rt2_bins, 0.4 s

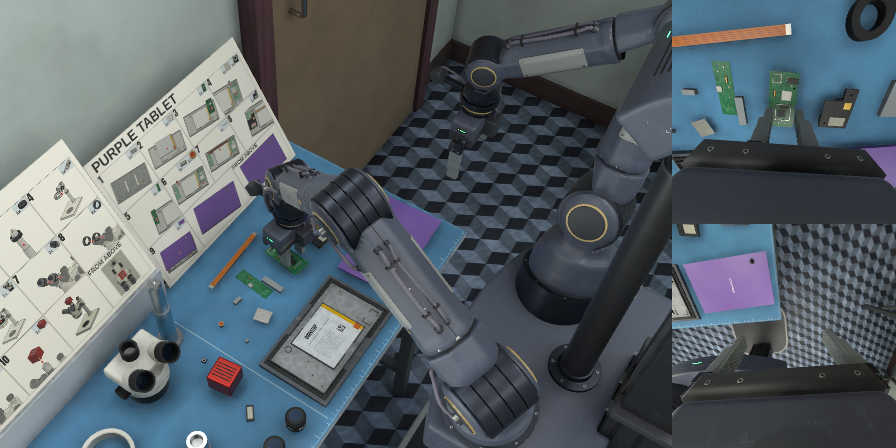R 321 -239 1012, 0 0 -100, 0 -100 0, 110. L 536 37 831, 0 0 -100, -14 -99 0, 30. Base. Camera -15 768 2161, 31 -51 -80, -84 -55 2

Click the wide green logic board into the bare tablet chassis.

0 128 128 128 128 128 128 0 129 128 125 128 128 128 185 128 128 128
